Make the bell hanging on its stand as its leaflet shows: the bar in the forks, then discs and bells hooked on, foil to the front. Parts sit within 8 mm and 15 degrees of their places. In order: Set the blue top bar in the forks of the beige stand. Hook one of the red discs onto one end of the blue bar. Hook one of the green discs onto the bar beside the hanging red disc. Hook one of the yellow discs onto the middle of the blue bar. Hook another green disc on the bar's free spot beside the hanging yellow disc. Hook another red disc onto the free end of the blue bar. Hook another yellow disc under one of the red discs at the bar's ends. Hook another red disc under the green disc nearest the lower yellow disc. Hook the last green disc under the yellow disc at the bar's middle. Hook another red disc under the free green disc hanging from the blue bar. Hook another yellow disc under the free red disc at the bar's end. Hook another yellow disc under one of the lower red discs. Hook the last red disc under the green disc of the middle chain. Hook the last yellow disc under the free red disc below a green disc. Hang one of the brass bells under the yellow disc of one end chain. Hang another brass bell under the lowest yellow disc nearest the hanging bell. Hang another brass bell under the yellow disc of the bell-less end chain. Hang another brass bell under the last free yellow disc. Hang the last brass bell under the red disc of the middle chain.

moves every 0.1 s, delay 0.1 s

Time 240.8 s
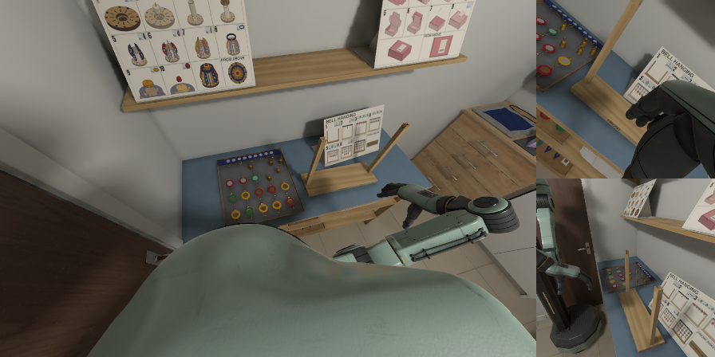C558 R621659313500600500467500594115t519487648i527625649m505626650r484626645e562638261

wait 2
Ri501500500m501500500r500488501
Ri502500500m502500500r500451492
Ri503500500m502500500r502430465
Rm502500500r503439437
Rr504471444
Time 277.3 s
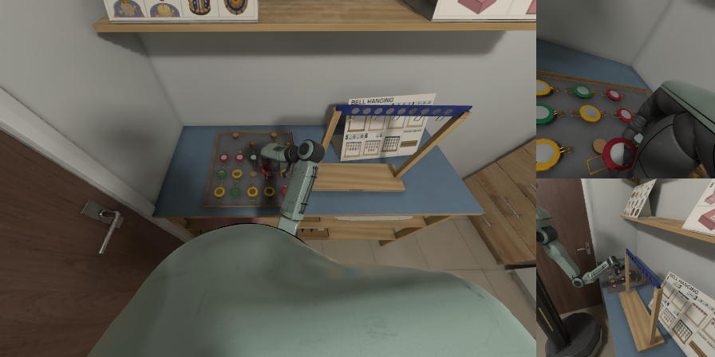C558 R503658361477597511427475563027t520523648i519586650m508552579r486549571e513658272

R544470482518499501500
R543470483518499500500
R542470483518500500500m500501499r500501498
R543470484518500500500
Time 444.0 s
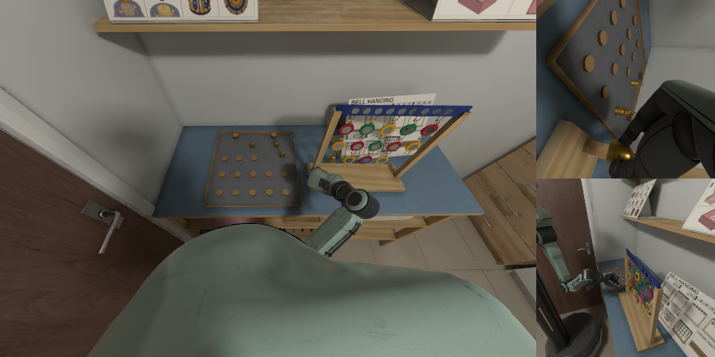C558 R560658347525562574405502530009t519537649i521574650m508554576r487552567e517662254

R539512504503486503500
R536511507502487502500
R532509509502487501500
R530508511503488501500
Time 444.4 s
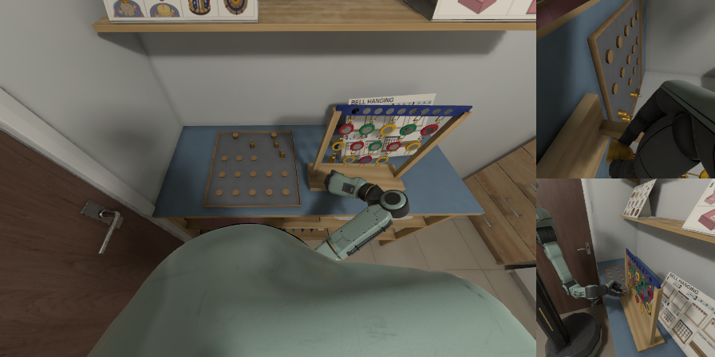C558 R575663351505558581400498508009t519537649i521574650m508554576r487552567e534655262

R528508513503489501500
R525505515502489499500
R520502514501491498500
R513501513501494498500
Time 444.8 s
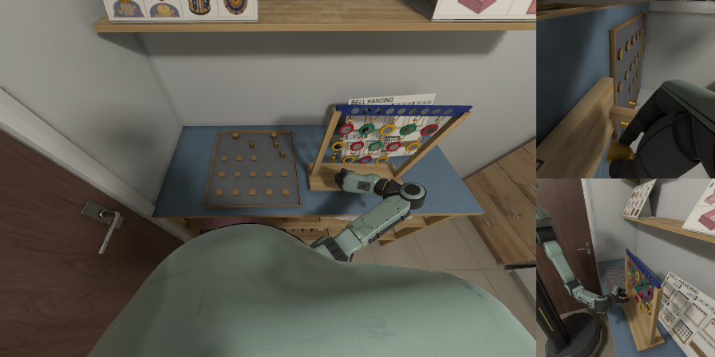C558 R585665357491555583400497491009t519537649i521574650m508554576r487552567e549645271

R506500508501496498500
R502499503
hold
hold
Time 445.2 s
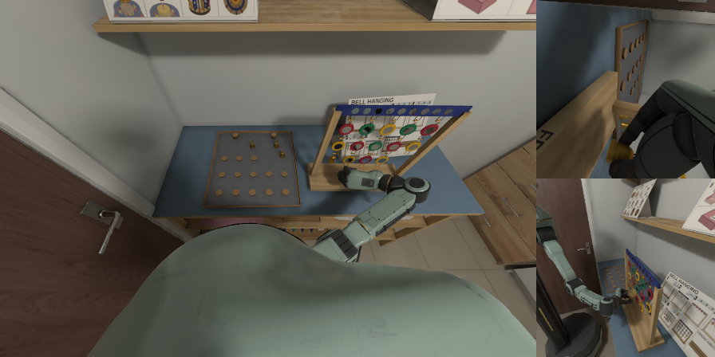C558 R587665359489554583401499487009t519537649i521574650m508554576r487552567e552642273

R500499506499501501500
R501499512499501502500
R501499512499501502500
R500500509
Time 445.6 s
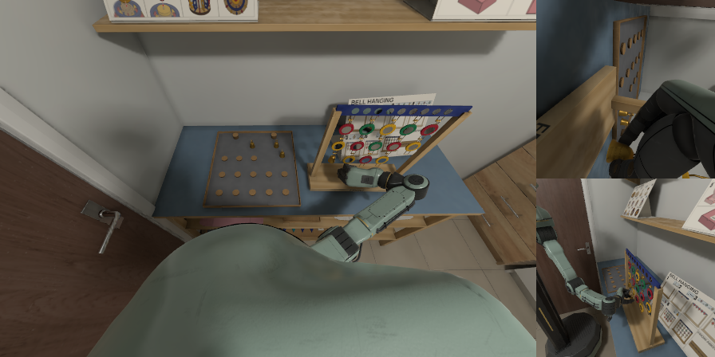C558 R587665363488555583401497488009t519537649i521574650m508554576r487552567e553640275

R500500505500500500500
R500502503t502512497
R500504501
R500506500
